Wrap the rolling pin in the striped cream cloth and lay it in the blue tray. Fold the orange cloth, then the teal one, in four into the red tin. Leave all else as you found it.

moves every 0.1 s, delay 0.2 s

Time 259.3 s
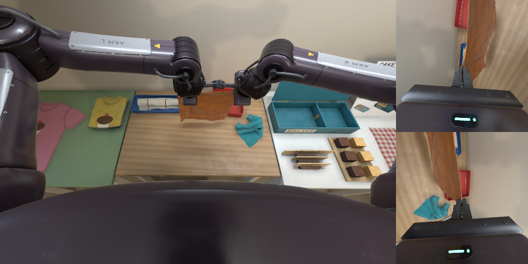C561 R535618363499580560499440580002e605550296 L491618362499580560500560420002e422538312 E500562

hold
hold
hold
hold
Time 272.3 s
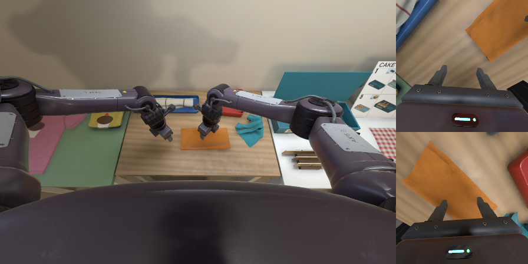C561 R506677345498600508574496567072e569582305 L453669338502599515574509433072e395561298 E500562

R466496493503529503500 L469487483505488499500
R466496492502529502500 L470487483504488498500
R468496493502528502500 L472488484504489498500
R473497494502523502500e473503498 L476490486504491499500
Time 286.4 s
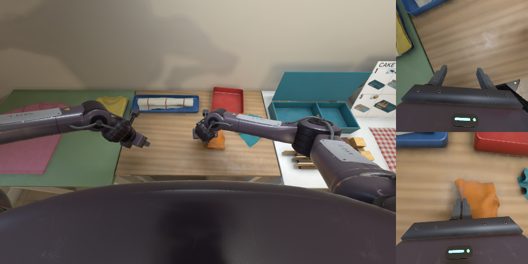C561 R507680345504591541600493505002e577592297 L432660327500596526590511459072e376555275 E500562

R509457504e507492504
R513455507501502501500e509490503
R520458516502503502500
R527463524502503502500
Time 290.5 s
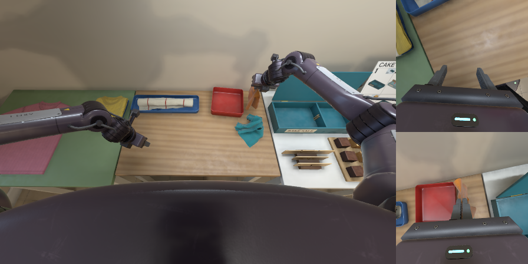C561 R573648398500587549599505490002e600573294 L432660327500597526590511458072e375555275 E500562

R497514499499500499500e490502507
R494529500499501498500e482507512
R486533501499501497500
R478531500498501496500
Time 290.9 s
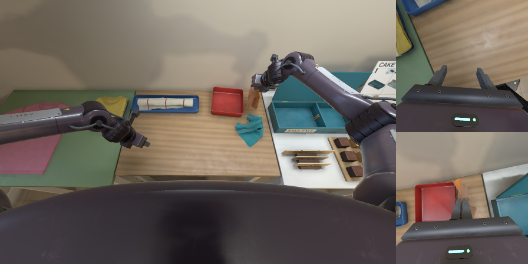C561 R572653398501588548599504490002e597574296 L431660327500596526590511459072e375555275 E500562

R471527500498501496500
R467522501499501496500
R466517502500501496500
R466514502500501496500
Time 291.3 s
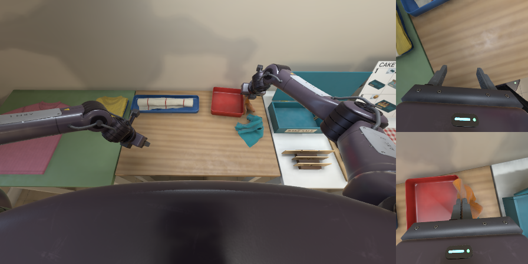C561 R562666399507589545599499488002e584580301 L432660327500597526590511458072e375555274 E500562

R467513502500501495500
R468514501500501495500
R470515501500501495500
R473515501500501496500
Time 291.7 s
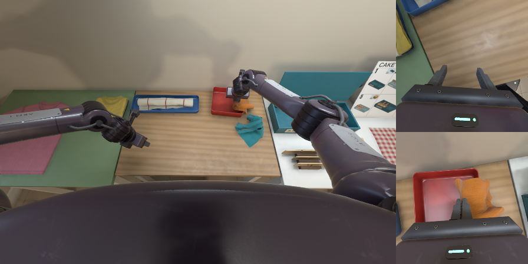C561 R547673401514588545599491487002e567583305 L432660327500596526590511459072e375555275 E500562

R481510502501501497500
R488506499501501498500
R488505499502499499500
R491506496501500498500
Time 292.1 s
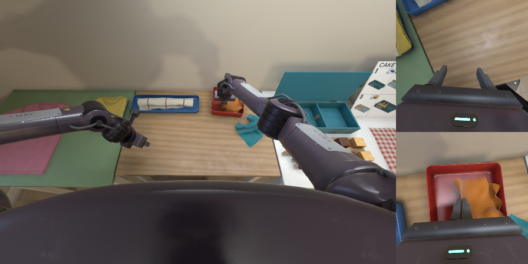C561 R537680402519587545598486485002e544583306 L432660326500597526590511459072e376555274 E500562

R501505492499502498500
R505501493498501499500
hold
hold
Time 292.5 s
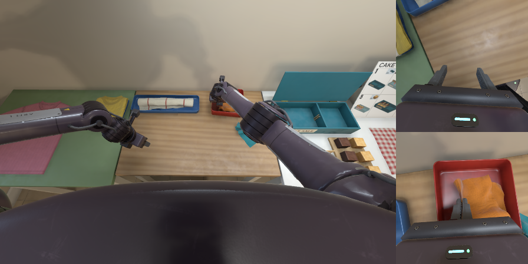C561 R533683402521587545598484485002e541585304 L432660327500596526590511458072e376555275 E500562

hold
hold
R501498496500501500525
hold
R501498496500500500500
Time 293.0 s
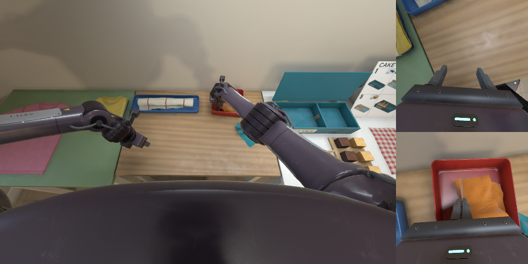C561 R534683402522587544597484485002e541585304 L432660327500597526590511458072e376555275 E500562

hold
hold
hold
hold
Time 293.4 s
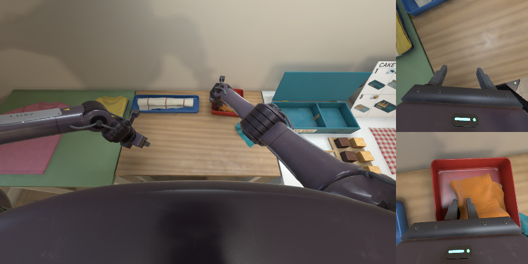C561 R533683402522587544597484484027e541586303 L432660327500597526590511458072e376555275 E500562

hold
R501493499501500500500e505501500
R499487498501500501500e523505500
R498486489500500500500e537509498
R499484482
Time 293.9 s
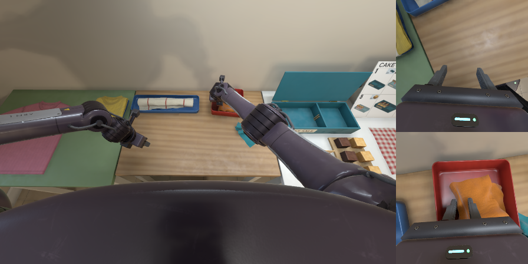C561 R533680403521587545597484484027e546587303 L432660327500597526590511458072e376555275 E500562

R496475481
R495470483
R495474487
R497482491
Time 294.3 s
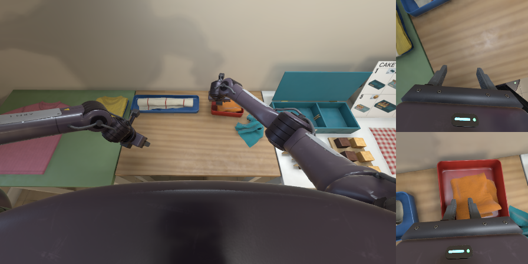C561 R531671395522587545597483484027e562592300 L432660327500596526590511458072e375555275 E500562

R499492495
hold
hold
hold
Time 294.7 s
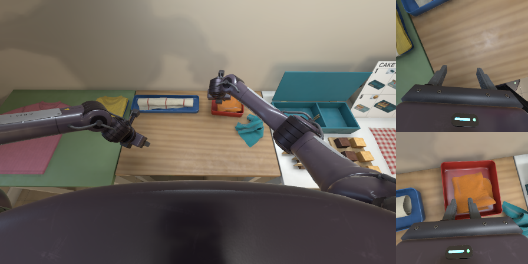C561 R530667393522587544597483484027e565593299 L432660327500597526590511458072e375555275 E500562

hold
hold
R501498499
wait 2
R501499498
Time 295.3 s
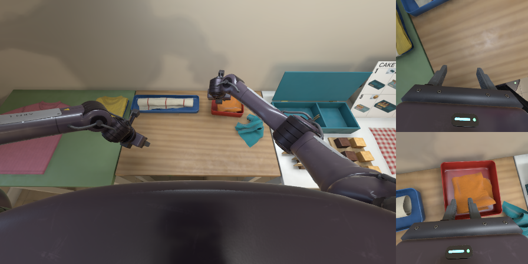C561 R530666394522587544597483484027e565592299 L432660327500596526590511458072e375555275 E500562

R502499498499500500486
R509503496496500503500
R516508493492499507500
R522512490489499508500
R524512489487499509500
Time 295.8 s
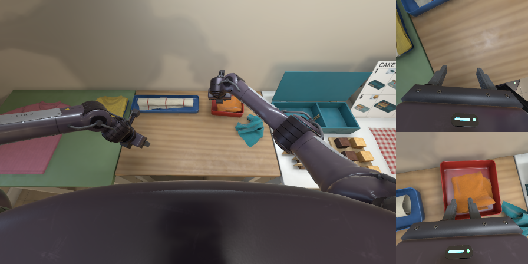C561 R532667393519589541598486485024e567593299 L432660327500596526590511458072e376555275 E500562

R522513489487499509500
R520515490488500509500
R514518492491500506500
R507520495494500503500
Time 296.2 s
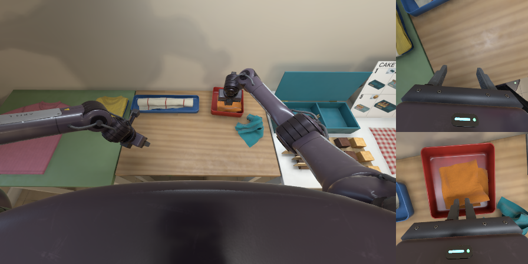C561 R541674389506597523599496488013e565590301 L432660327500596526590511458072e375555275 E500562

R503519497
R502518498499500500500e473486510
R502512496499500500500e481490506
R500504494499500500500e491495502
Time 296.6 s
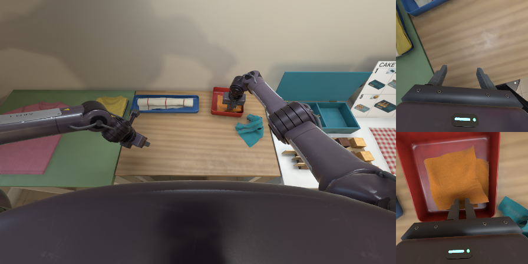C561 R545683388502599515599500488013e555584306 L432660327500597526590511459072e375555274 E500562

hold
hold
hold
hold
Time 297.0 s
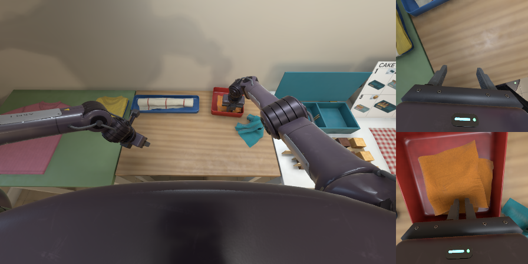C561 R544686388501599514599500489013e553583307 L432660327500596526590511458072e376555275 E500562

R501498496500500500540
R501499496500500500540
R502499497500500500540e502505498
R502499496500500500540
R502499496500500500540
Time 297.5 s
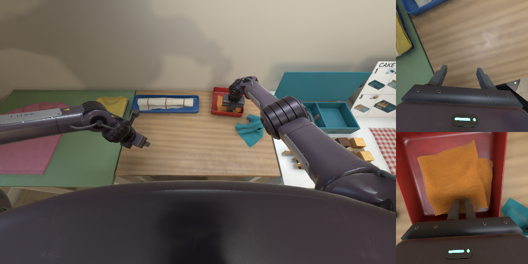C561 R544686388501599514599500488025e554583306 L432660327500596526590511458072e375555275 E500562

R501500496500500500540
R500499496501500500531
hold
R501499496500500501500
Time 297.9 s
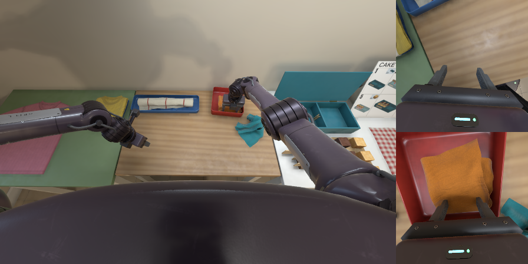C561 R545685388502599514599500488083e554584306 L432660327500596526590511459072e375555275 E500562

R501499496
hold
hold
R501497497
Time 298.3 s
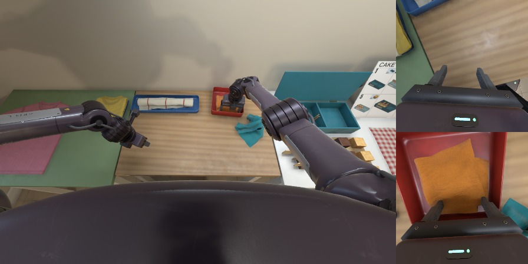C561 R545685388501599514599501488092e554584306 L432660327500596526590511458072e375555275 E500562

R501488497e509506496
R501478496
R501470494
R501466494
R501470496
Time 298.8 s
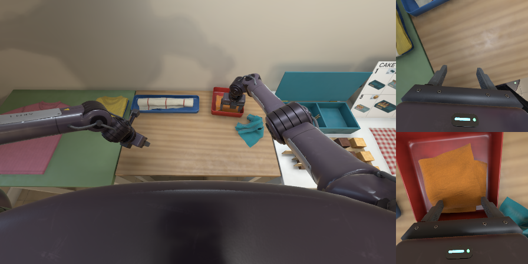C561 R545680387501599514599500488092e562588303 L432660327500597526590511458072e375555274 E500562

R500478497
R500488498
R500495499
R500498499500500500500
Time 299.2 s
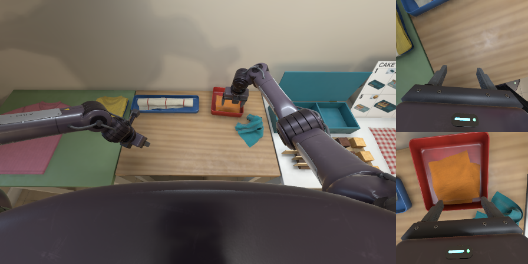C561 R545669386501599514599500488092e566589302 L432660327500596526590511459072e375555275 E500562

hold
hold
hold
hold
R500499497
